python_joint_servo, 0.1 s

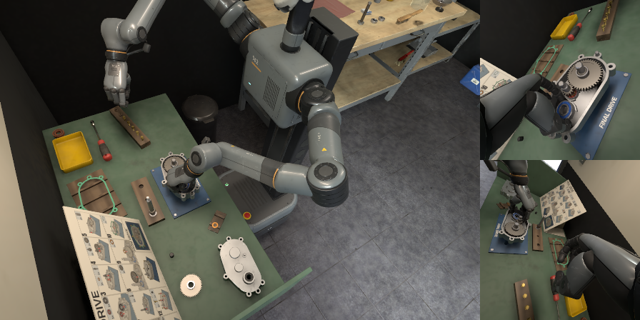R joints 125 82 -122 112 130 -38 -22, 569 -191 1069, 1 0 -100, 58 81 0, 7, tips 17 30 108, 25 63 109, 6 44 75, -13 40 66. L joints 80 75 -96 129 55 -47 58, 508 116 909, -13 6 -99, -87 47 14, 25, tips 17 -17 124, 26 -73 125, 6 -45 63, -14 -42 57. Torso joints 641. Base. Camera 678 599 1807, -37 -44 -82, -85 52 10
right.servo_j([2.186, 1.431, -2.123, 1.959, 2.262, -0.671, -0.380])
right.gripper.move(0.007)
right.move_thumb(0.017, 0.030, 0.108)
right.move_index(0.025, 0.063, 0.109)
right.move_middle(0.006, 0.044, 0.075)
right.move_ring(-0.013, 0.040, 0.066)
left.servo_j([1.392, 1.303, -1.674, 2.255, 0.968, -0.815, 1.017])
left.gripper.move(0.025)
left.move_thumb(0.017, -0.017, 0.124)
left.move_index(0.026, -0.073, 0.125)
left.move_middle(0.006, -0.045, 0.063)
left.move_ring(-0.014, -0.042, 0.057)
torso.move(0.641)
base.move(0.000, 0.000, 0.000)

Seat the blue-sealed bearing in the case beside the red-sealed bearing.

right.move_index(0.026, 0.063, 0.109)
left.gripper.move(0.027)
left.move_thumb(0.017, -0.015, 0.124)
left.move_index(0.026, -0.074, 0.125)
left.move_ring(-0.013, -0.042, 0.057)
